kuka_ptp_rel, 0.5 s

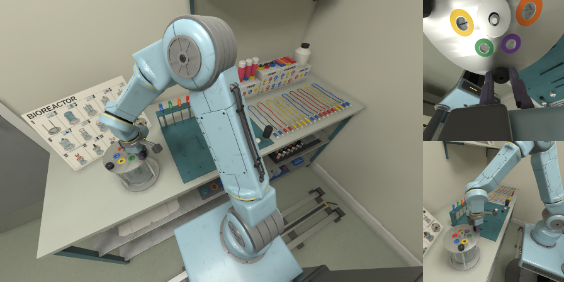R joints -5 27 34 114 -34 52 -20, 438 229 191, 0 0 -100, 84 -54 0, 24. Torso joints 529. Base. Camera 8 151 710, 56 -28 -78, -45 -90 0

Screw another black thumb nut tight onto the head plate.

PTP_REL {A1 -10.38, A2 -0.86, A3 -13.94, A4 -2.29, A5 9.41, A6 -0.83, A7 52.37}
GRIP(0.1)
